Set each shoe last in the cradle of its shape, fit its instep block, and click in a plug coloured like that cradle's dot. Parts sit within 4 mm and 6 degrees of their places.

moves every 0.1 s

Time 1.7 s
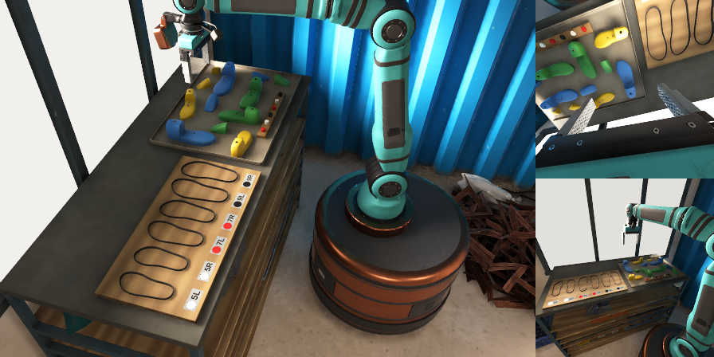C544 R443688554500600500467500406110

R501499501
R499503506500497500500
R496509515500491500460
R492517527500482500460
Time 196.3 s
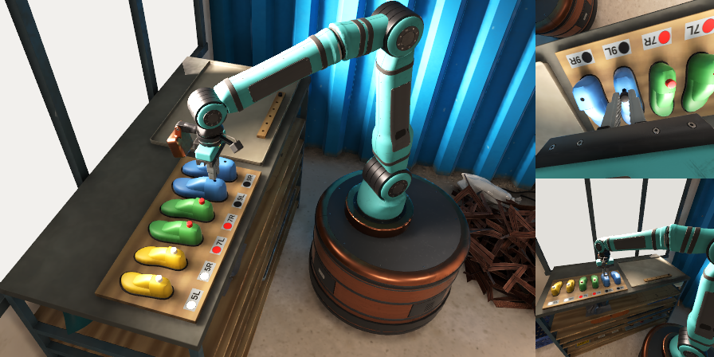C544 R458733489500600500473500404014

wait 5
R501498501
hold
hold
hold
R502499501
hold
hold
hold
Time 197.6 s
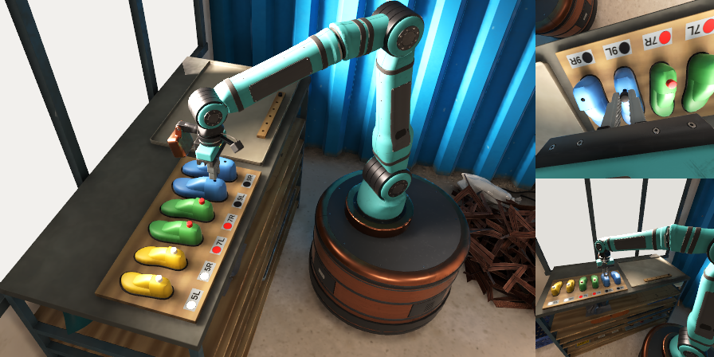C544 R458733489500600500473500404014

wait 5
R501502501
R501505501
R501508501
R501508500
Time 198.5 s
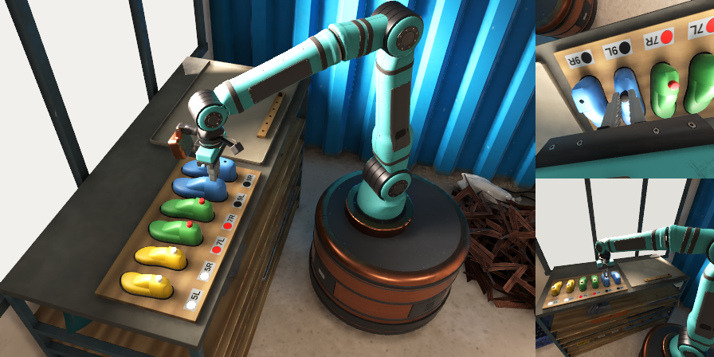C544 R458735490501600500473500404014

R501511500
R501514500
R501516500
R501516501500500500500
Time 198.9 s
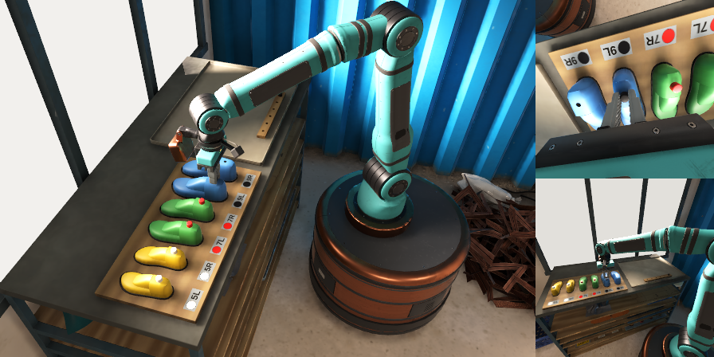C544 R458738489500600500473500404015

R501514501
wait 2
R501505501
R501500501500500500510
R501499501
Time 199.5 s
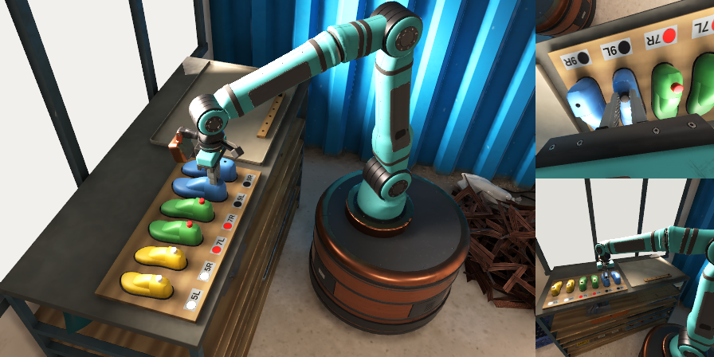C544 R458738489500600500473500404023

hold
hold
R502497500
R502486501
R503474504
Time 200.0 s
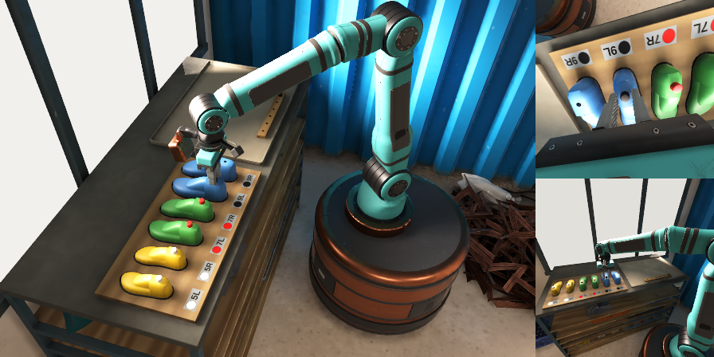C544 R458737490500600500473500404024

R507465517
R513466532500500500504
R521476552
R527488567
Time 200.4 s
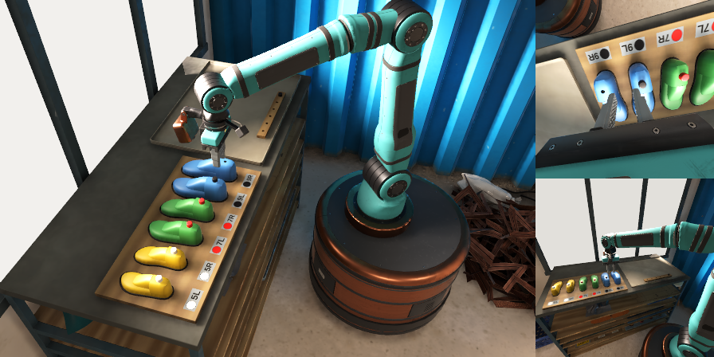C544 R462727501500600500473500404028

R531498577
R533505581
R533509582
R533511582
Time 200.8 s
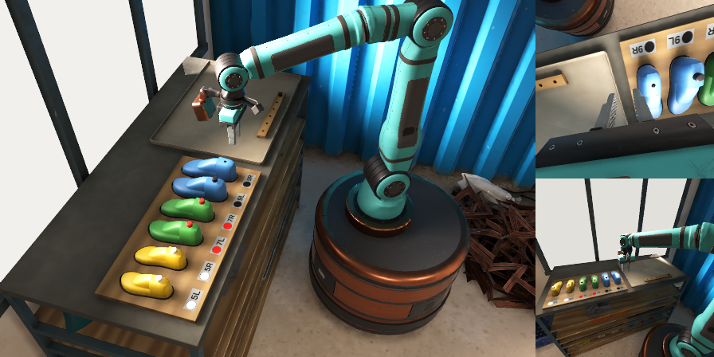C544 R472729527500600499473499404028

R533511582
R533512583
R533511583
R533512583
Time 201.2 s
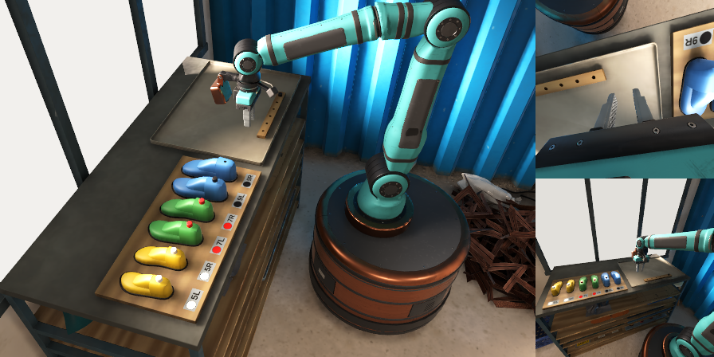C544 R482733555500600499473499404028

R533511582
R533511582
R533511582
R533512583
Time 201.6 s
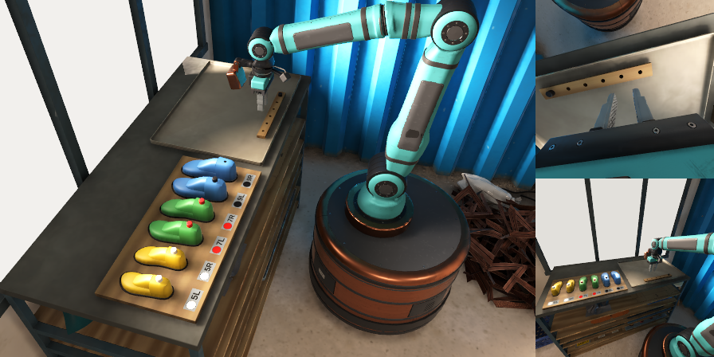C544 R492737582500600499473499404028

R533512583
R532513582
R531515579
R529517573
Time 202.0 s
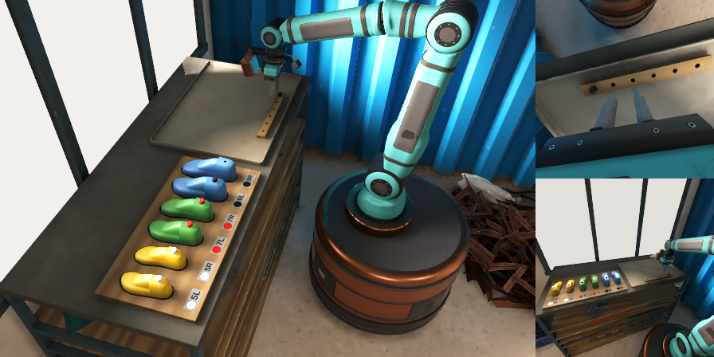C544 R502741608500600499473499404028

R523519558
R516519540
R509515522
hold
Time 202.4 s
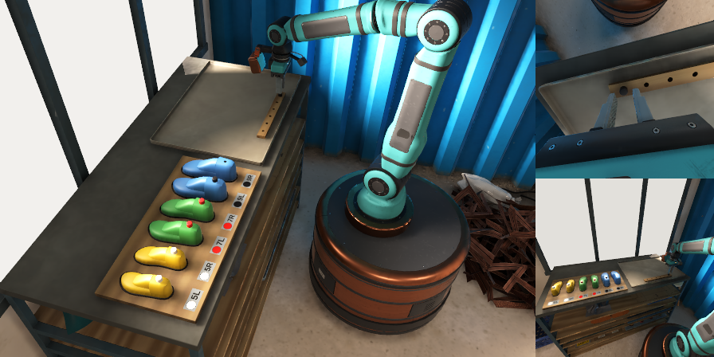C544 R506747622500600499473499404028

hold
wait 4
R500499499
R500499498
hold
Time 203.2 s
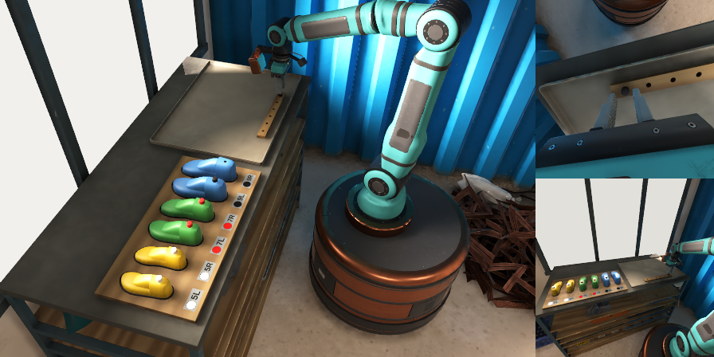C544 R506748622500600500473500404028

hold
hold
R501506500
R501512500
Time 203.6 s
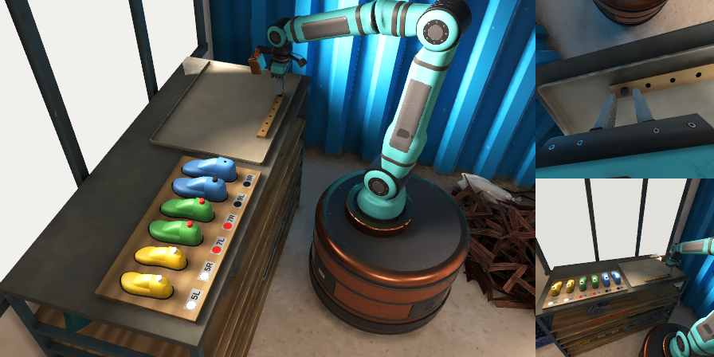C544 R506748622500600500473500404028

R500515500
R500513500
hold
R501503499
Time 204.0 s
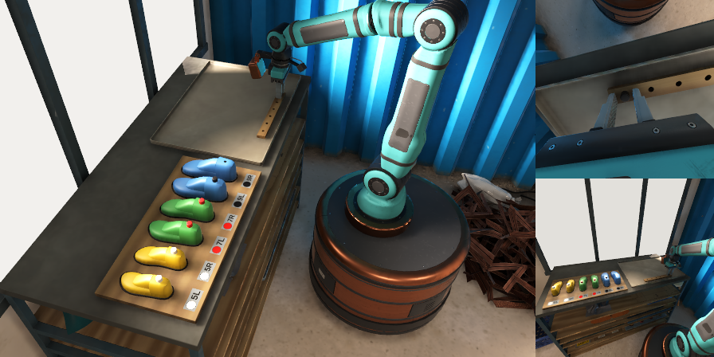C544 R506753622500600500473500404028

hold
R501499499500500500472
hold
hold
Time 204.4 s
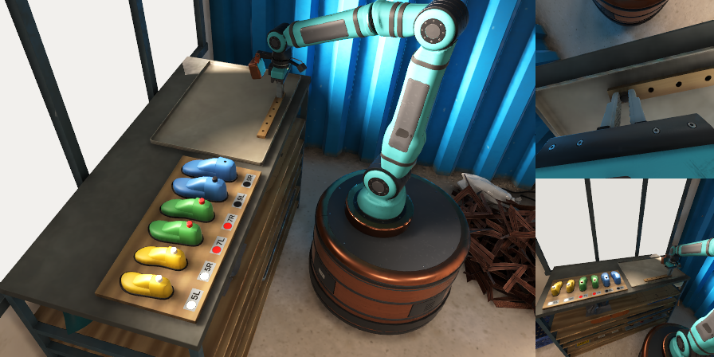C544 R506753622500600500473500404014

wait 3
R500487499
R499475496
R495463485
R489460472
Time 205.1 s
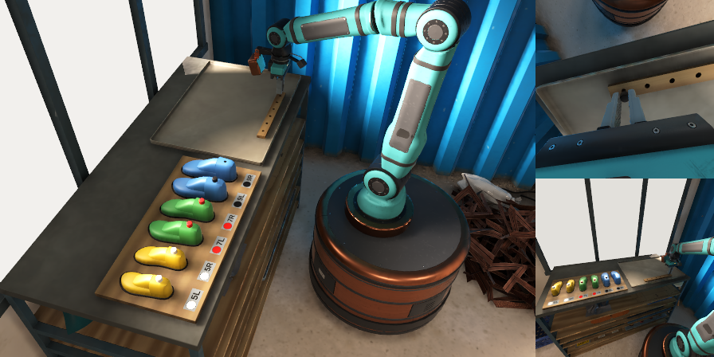C544 R506747621500600500473500404014

R482464453
R476471439
R472480428
R470487423
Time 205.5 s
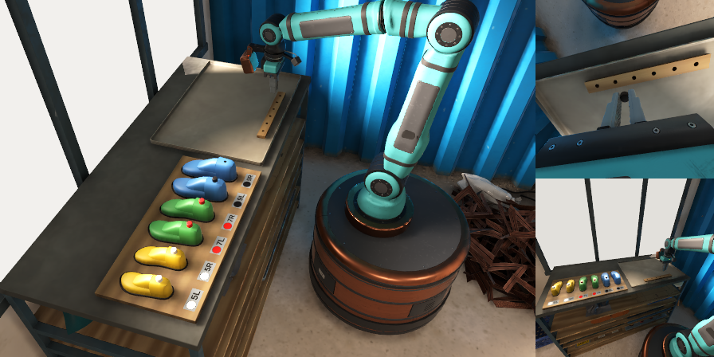C544 R499737603501600501473501404014

R469491422
R469492422
R470493422
R470493422
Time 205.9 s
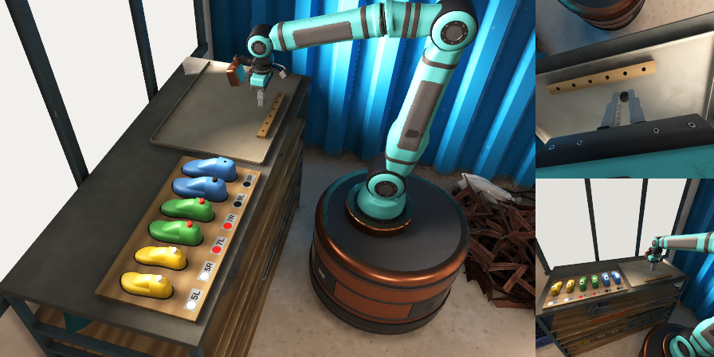C544 R489734577501600501473501404014

R470493422
R469492422
R469493422
R469493422
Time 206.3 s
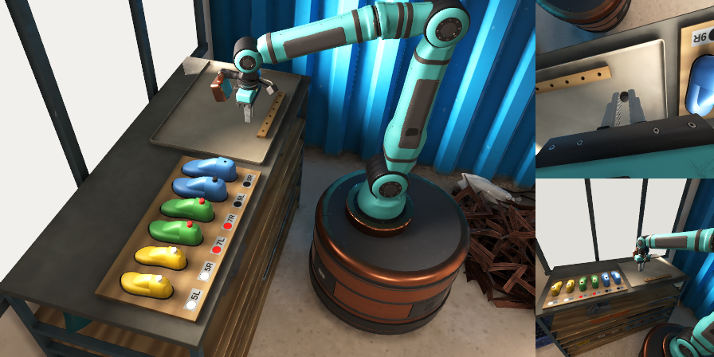C544 R479731552500600501473501404014

R470493422
R470494422
R471497425
R473501431
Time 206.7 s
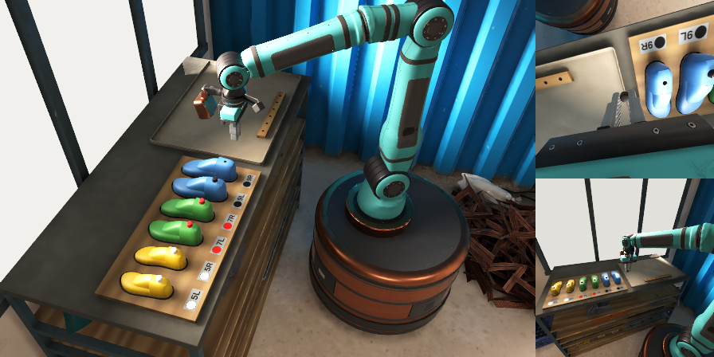C544 R470730526500600501473501404014

R479507446
R485511462
R492509480499501501500
R497505491
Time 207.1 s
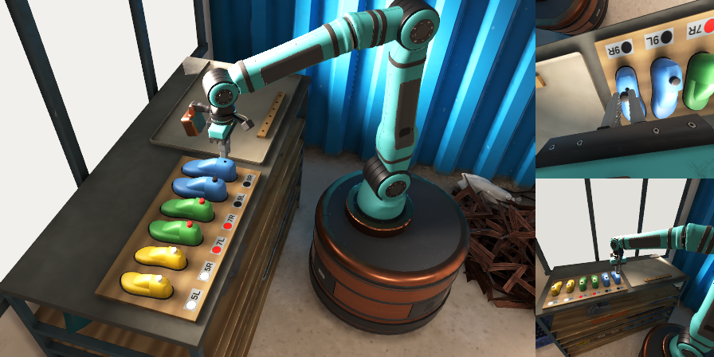C544 R464733511500600500473501404014

hold
hold
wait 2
R501499501
R501499502
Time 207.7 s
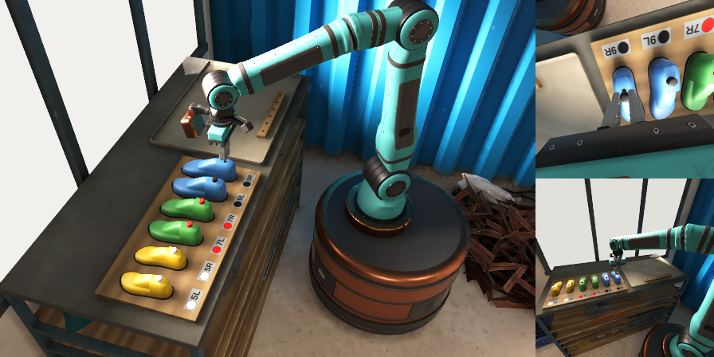C544 R464733510500600500473500404014

hold
hold
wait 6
R501502501
R501505501500499500500
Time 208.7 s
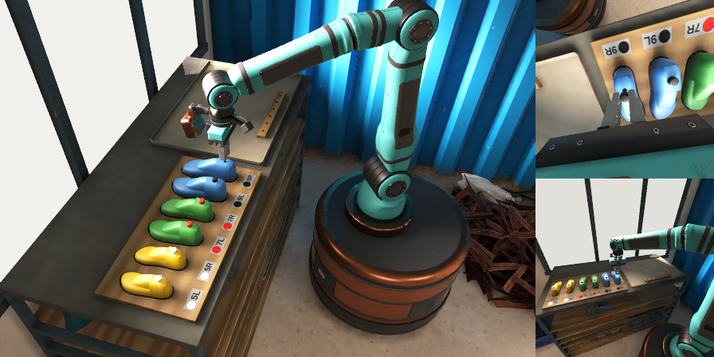C544 R464733510500600500473500404014

R501508501
R501508500
R502511500
R502514500
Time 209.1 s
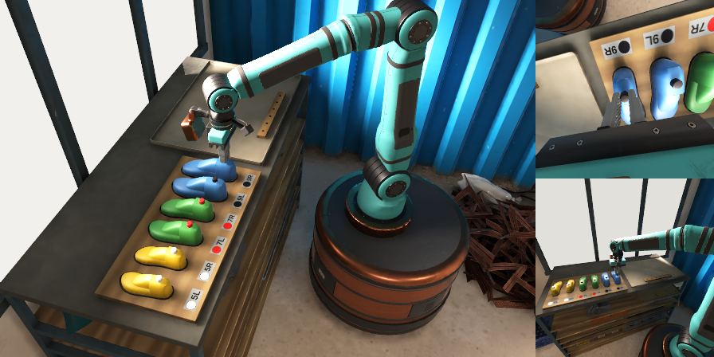C544 R464736510500600500473500404014

R501516501
R501516501
R501512501
hold
R501512501
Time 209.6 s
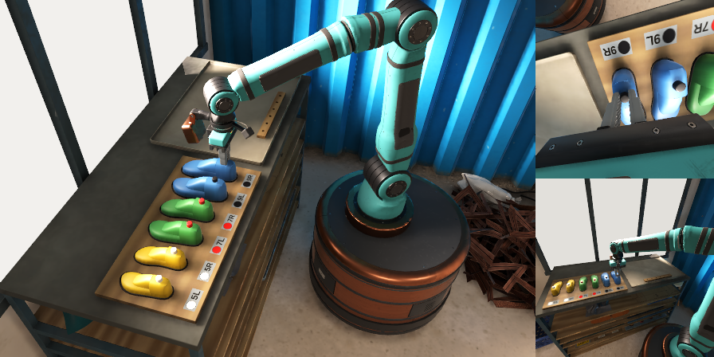C544 R464738510500600500473500404014

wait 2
R501506501
R501501501500500500510
R501499501
hold
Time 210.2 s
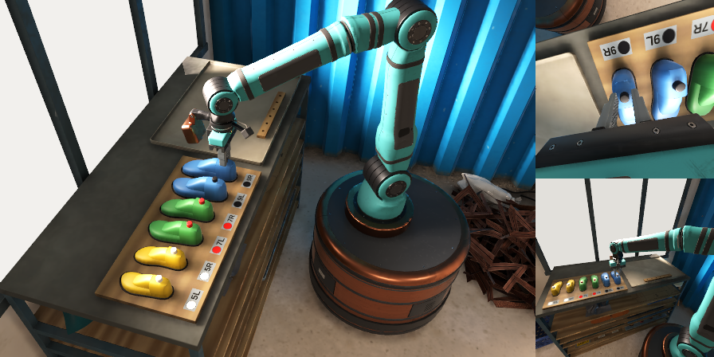C544 R464738510500600500473500404024

hold
R501497501
R501485501
R501470501
R502452504
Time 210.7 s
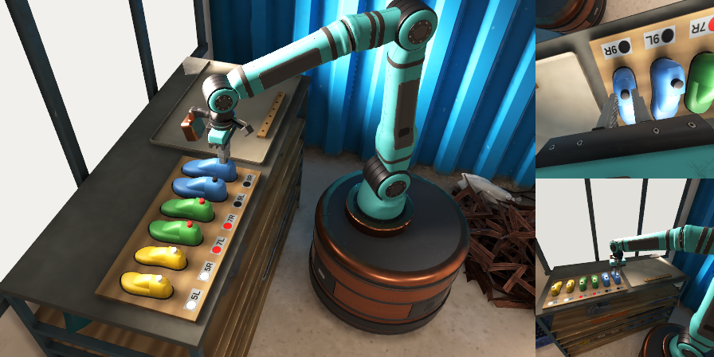C544 R464735511500600500473500404024

R502442511
R502442530
R501448550
R501461566
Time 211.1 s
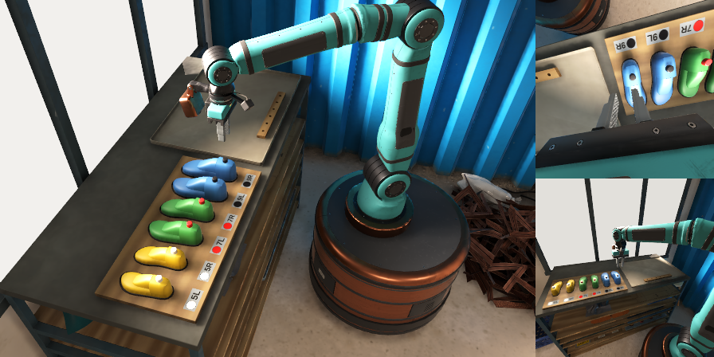C544 R464717518500600500473500404024

R501471572
R502481564
R502487550
R501493530
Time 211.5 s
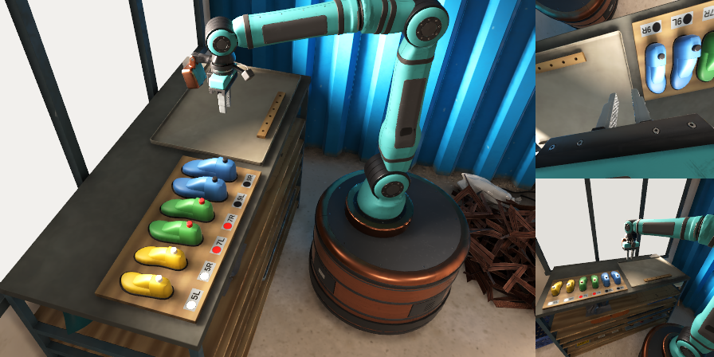C544 R463709539500600499473499404024

hold
hold
hold
hold
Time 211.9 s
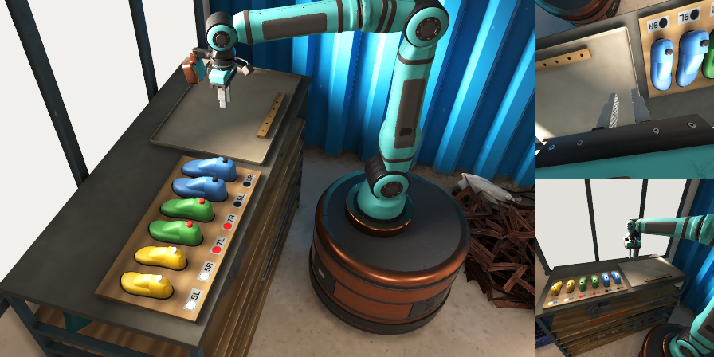C544 R463708543500600500473500404024

hold
hold
hold
hold
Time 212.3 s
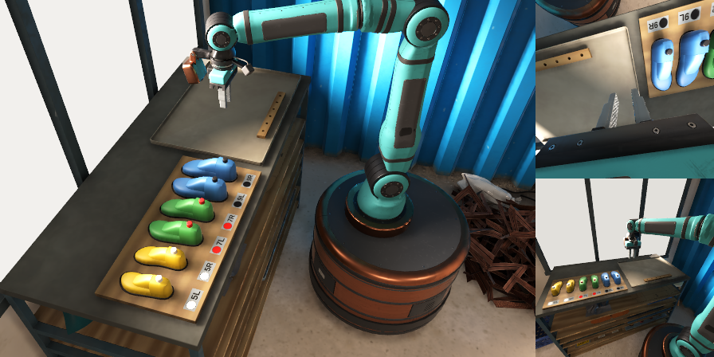C544 R463708543500600500473500404024

hold
hold
hold
hold
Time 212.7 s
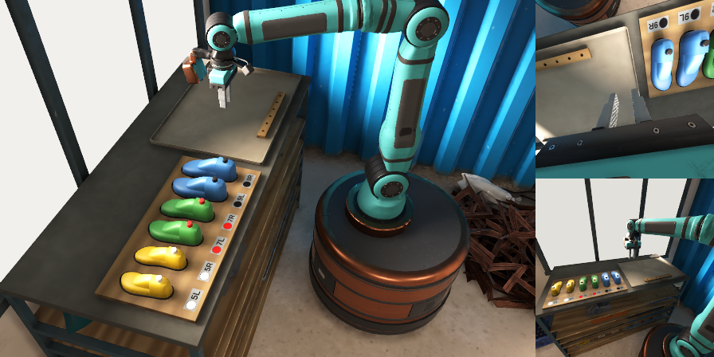C544 R463708543500600500473500404024

done
